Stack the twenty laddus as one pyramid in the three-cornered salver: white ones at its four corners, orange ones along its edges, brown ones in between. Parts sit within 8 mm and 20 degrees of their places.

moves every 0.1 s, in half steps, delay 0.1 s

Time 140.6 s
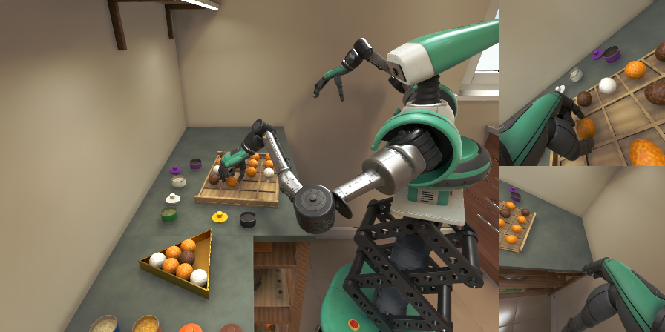C528 R584573542500600499417501555096t515488623i521606624m504606625r487607622l472604602e673559566 L482626458497600500600503502023t515479624i515425625m506456574r490460566l478461560e536600379

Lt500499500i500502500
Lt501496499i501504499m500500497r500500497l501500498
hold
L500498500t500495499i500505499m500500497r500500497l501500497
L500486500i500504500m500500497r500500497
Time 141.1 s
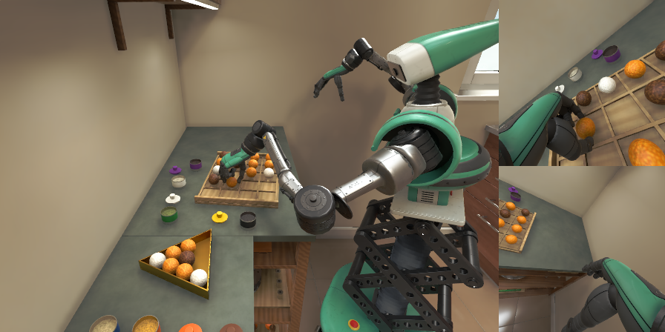C528 R584573542500600499417501555096t515488623i521606624m504606625r487607622l472604602e673559566 L482626458496600500600504502021t515478624i516427625m506456572r490460564l479461558e536600379

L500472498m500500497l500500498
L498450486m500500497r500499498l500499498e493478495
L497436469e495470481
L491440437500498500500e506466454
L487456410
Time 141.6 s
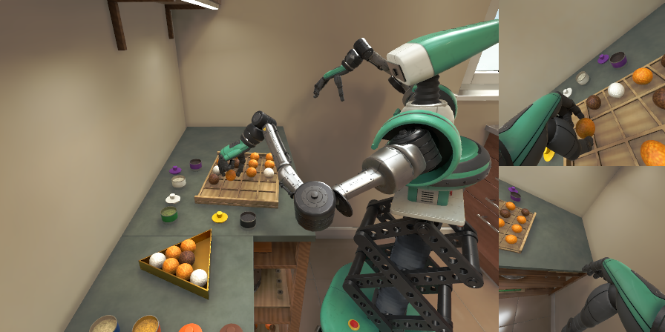C528 R584573543500600499417501555096t515488623i521606624m504606625r487607622l472604602e673559566 L482616454496600500600504502020t515477624i515428625m507456568r490459561l479460555e535596378

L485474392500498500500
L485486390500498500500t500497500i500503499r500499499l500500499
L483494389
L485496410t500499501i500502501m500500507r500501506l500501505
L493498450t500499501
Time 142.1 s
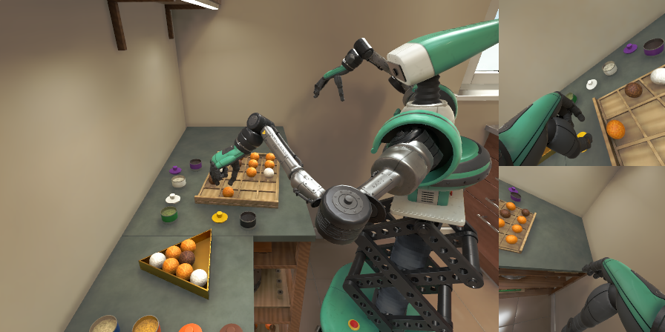C528 R584573542500600499417501555096t515488623i521606624m504606625r487607622l472604602e673559566 L477612428496600500600504504013t515472624i515433624m507456568r490458560l478460554e544586358

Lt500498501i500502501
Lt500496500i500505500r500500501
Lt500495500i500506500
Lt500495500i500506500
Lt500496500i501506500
